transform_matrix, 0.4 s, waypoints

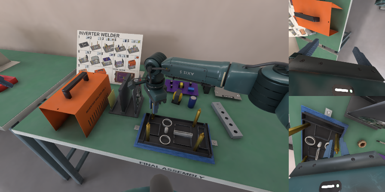R 515 10 884, 0 -1 -100, 89 45 0, 20. L 308 407 1067, 43 -1 -90, -89 17 -42, 110. Base. Head 6 41. Camera 113 9 1297, 75 8 -65, 10 -99 0
right matrix: -0.452 0.892 0.003 0.515 0.892 0.452 -0.007 0.010 -0.007 0.000 -1.000 0.884; gripper: 0.020
left matrix: -0.161 -0.889 0.428 0.308 -0.985 0.172 -0.015 0.407 -0.061 -0.424 -0.904 1.067; gripper: 0.110
base: 0.000 0.000 0.000
head: 0.102 0.709

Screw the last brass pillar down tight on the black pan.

right matrix: -0.987 0.163 0.002 0.516 0.163 0.987 -0.008 0.010 -0.004 -0.007 -1.000 0.884
left matrix: -0.161 -0.889 0.428 0.308 -0.985 0.172 -0.015 0.407 -0.061 -0.424 -0.904 1.068
